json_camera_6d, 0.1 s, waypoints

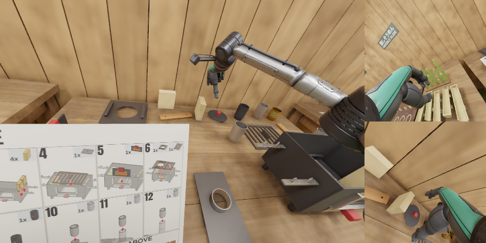R 140 -148 598, 13 72 68, -8 -67 73, 96, tips 15 -12 123, 24 106 124, 6 106 126, -10 40 66, -21 39 60. L -524 18 -160, -35 39 85, 26 91 -32, 20, tips 15 -30 124, 24 -64 125, 6 -65 125, -10 -41 66, -21 -39 60. Base. Head -26 14. Camera 403, 19 -78 -60
{"right": {"position": [0.140, -0.148, 0.598], "rotation": [-0.989, 0.146, 0.030, -0.077, -0.674, 0.734], "gripper": 0.096, "thumb": [0.015, -0.012, 0.123], "index": [0.024, 0.106, 0.124], "middle": [0.006, 0.106, 0.126], "ring": [-0.010, 0.040, 0.066], "little": [-0.021, 0.039, 0.060]}, "left": {"position": [-0.524, 0.018, -0.160], "rotation": [0.902, -0.111, 0.418, 0.259, 0.913, -0.316], "gripper": 0.020, "thumb": [0.015, -0.030, 0.124], "index": [0.024, -0.064, 0.125], "middle": [0.006, -0.065, 0.125], "ring": [-0.010, -0.041, 0.066], "little": [-0.021, -0.039, 0.060]}, "base": [0.000, 0.000, 0.000], "head": [-0.448, 0.251]}

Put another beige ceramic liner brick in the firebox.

{"right": {"position": [0.118, -0.152, 0.648], "rotation": [-0.980, 0.164, 0.117, -0.009, -0.617, 0.787], "gripper": 0.096, "thumb": [0.015, -0.013, 0.123], "index": [0.024, 0.106, 0.124], "middle": [0.006, 0.106, 0.126], "ring": [-0.010, 0.040, 0.066], "little": [-0.021, 0.039, 0.060]}, "left": {"position": [-0.524, 0.018, -0.159], "rotation": [0.902, -0.111, 0.417, 0.259, 0.913, -0.317], "gripper": 0.020, "thumb": [0.015, -0.030, 0.124], "index": [0.024, -0.064, 0.125], "middle": [0.006, -0.064, 0.125], "ring": [-0.010, -0.041, 0.066], "little": [-0.021, -0.039, 0.060]}, "base": [0.000, 0.000, 0.000], "head": [-0.443, 0.251]}
